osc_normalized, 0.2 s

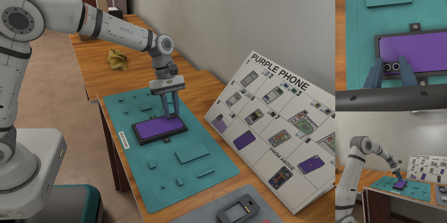R 612 90 42, 20 -50 -84, -93 -36 0, 26. Base. Camera 529 -441 513, 9 75 -66, 100 -7 6

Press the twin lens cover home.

[0.001, 0.001, -0.021, 0.000, 0.000, 0.000, 0.52, 0.000, 0.000, 0.000]
